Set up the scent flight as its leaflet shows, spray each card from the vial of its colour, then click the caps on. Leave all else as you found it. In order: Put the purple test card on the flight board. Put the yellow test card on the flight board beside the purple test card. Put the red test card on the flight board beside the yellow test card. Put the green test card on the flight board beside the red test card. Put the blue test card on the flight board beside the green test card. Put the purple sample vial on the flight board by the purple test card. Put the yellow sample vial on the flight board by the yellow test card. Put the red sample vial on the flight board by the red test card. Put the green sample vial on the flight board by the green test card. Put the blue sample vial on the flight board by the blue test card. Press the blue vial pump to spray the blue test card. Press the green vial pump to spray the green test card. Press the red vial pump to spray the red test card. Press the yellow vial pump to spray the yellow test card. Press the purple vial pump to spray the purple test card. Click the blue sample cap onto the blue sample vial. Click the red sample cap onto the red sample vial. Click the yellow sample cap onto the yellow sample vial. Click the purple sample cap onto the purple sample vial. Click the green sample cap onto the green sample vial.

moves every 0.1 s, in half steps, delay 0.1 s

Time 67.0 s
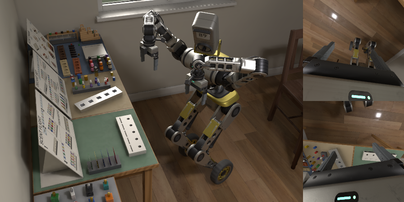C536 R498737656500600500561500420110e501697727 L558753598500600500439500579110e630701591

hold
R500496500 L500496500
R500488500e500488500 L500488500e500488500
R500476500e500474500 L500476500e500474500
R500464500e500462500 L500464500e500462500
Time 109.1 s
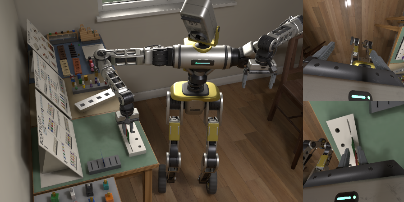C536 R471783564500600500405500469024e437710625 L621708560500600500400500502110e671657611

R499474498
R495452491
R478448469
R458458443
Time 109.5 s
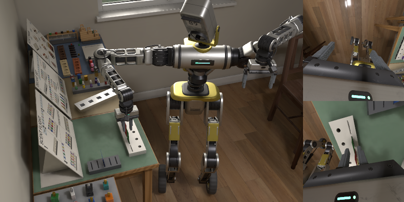C536 R470776563500600500405500469024e437709626 L621708560500600500400500502110e671657611

R448476426
R445488421
R445496421
R443500422e520476438
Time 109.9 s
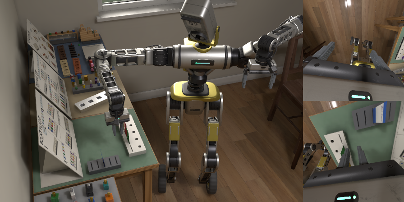C536 R459771547500600500405500469024e439706617 L621708560500600500400500502110e671657611

R442502420e524482433
R443502422e527492431
R454508436e527502438
R466510453e523502452
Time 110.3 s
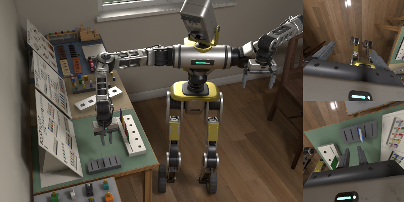C536 R448772531501600500405501469024e444703603 L621708560500600500400500502110e671657611

R480510473
R490508487
R497504495
hold
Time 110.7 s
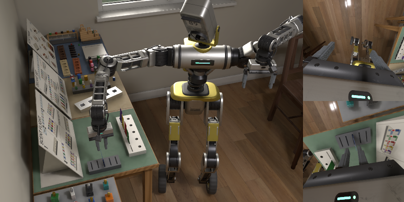C536 R444774526500600500405500469024e447703596 L621708560500600500400500502110e671657611

R500500500
hold
R500502500
R500514500
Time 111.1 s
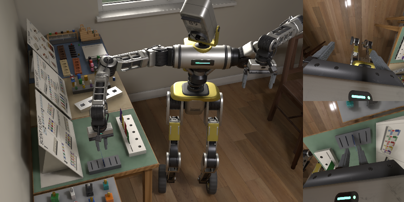C536 R444774526500600500405500469024e447703596 L621708560500600500400500502110e671657611

R499526503
R499536503
R499538503
R500530500
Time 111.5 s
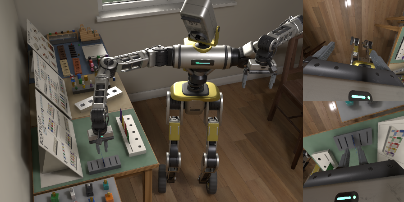C536 R444780526500600500405500469024e448705596 L621708560500600500400500502110e671657611

R500516500
R500506500500500500500
R500502500
R500500500500500500476
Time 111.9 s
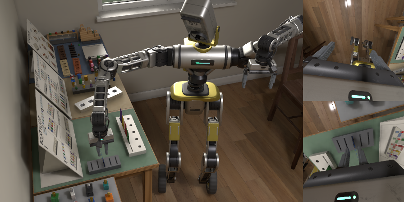C536 R444783526500600500405500469024e448707595 L621708560500600500400500502110e671657611

hold
R500500500
hold
R500496500
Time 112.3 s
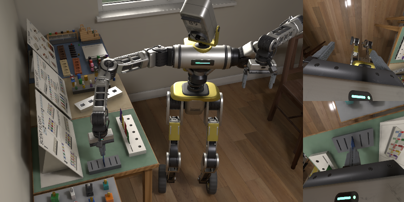C536 R444783526500600500405500469000e448707595 L621708560500600500400500502110e671657611

R500472500
R500442500
R500416500
R503404501
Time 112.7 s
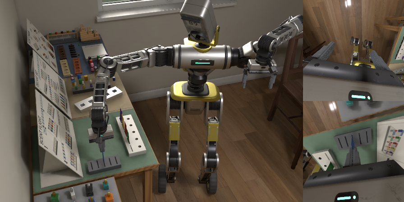C536 R444775526500600500405500469000e447705596 L621708560500600500400500502110e671657611

R516406512
R534418527
R555444544e484480537
R571470556e483488542
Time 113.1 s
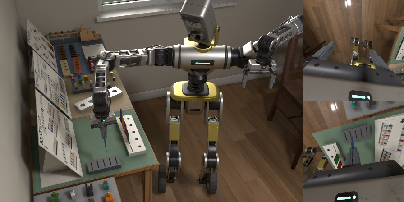C536 R449756530500600499405500469000e445699601 L621708560500600500400500502110e671657611

R582490562
R583502563502500499500
R582516562
R575532558
